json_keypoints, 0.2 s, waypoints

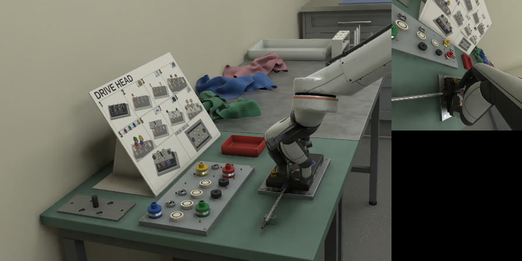R 399 -276 35, -21 -19 -96, 56 -83 4, 0, tips 24 51 153, 26 82 156, 9 62 99, -14 57 88, -30 57 79. Base. Camera 444 875 599, 15 -93 -35, -99 -12 -9
{"arm": {"points": [424.7, -253.6, 149.8, 393.7, -267.9, 34.4, 405.0, -284.4, 35.1], "thumb": [24.4, 50.7, 153.4], "index": [25.7, 81.8, 156.1], "middle": [9.4, 61.6, 98.8], "ring": [-14.0, 56.7, 88.3], "little": [-29.8, 56.6, 79.5]}, "base": [0.0, 0.0, 0.000]}

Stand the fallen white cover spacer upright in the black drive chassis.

{"arm": {"points": [423.5, -254.0, 158.1, 393.0, -267.7, 42.3, 405.1, -285.4, 43.2], "thumb": [25.3, 56.2, 151.3], "index": [27.1, 74.4, 153.2], "middle": [9.4, 61.5, 94.8], "ring": [-14.0, 57.7, 84.3], "little": [-29.5, 57.4, 76.5]}, "base": [-0.1, -0.1, 0.000]}
